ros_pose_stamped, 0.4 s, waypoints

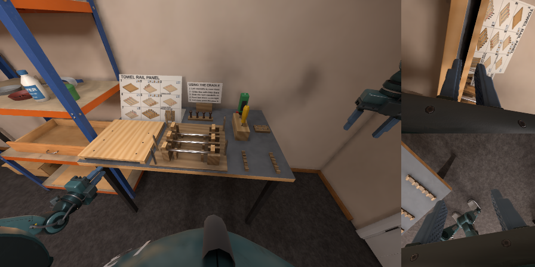R 510 -494 261, -2 0 -100, -49 -87 1, 62. L 424 477 27, 99 -1 -15, 15 1 99, 20. Base. Head 5 40. Camera 114 7 539, 76 7 -64, 9 -100 0
right_pose: {position: {x: 0.5097, y: -0.4936, z: 0.2610}, orientation: {x: 0.967, y: -0.254, z: -0.008, w: 0.003}}
right_gripper: {position: 0.0621}
left_pose: {position: {x: 0.4237, y: 0.4774, z: 0.0270}, orientation: {x: 0.535, y: 0.536, z: 0.456, w: 0.467}}
left_gripper: {position: 0.0196}
base: {forward: 0.0000, left: 0.0000, turn_left: 0.000}
head: {pan: 0.086, tilt: 0.698}

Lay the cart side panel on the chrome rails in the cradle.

left_pose: {position: {x: 0.5091, y: 0.4772, z: 0.0241}, orientation: {x: 0.519, y: 0.507, z: 0.482, w: 0.492}}
base: {forward: 0.0001, left: 0.0001, turn_left: 0.000}
